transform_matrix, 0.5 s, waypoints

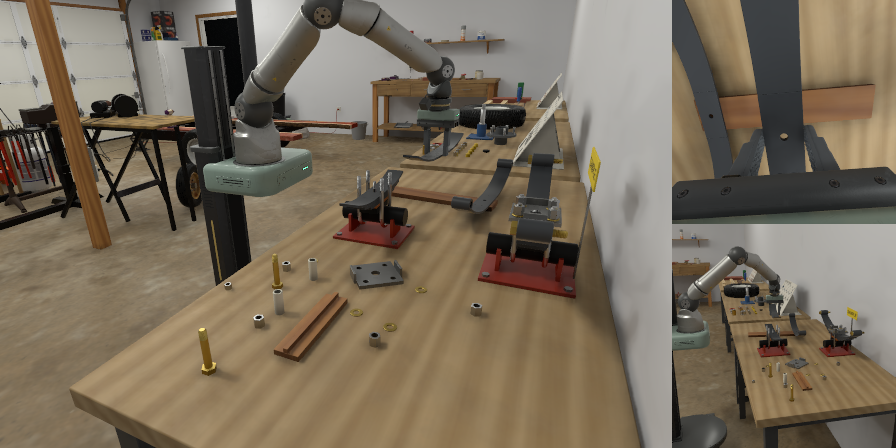R 572 149 954, 0 0 -100, -99 14 0, 45. Base. Camera 825 -1080 1216, -40 84 -37, 91 42 -3
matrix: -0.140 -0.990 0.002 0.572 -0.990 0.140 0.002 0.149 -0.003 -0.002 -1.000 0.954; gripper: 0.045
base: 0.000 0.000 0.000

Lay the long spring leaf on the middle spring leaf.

matrix: -0.071 -0.997 0.002 0.524 -0.997 0.071 -0.001 -0.037 0.001 -0.002 -1.000 0.986; gripper: 0.035
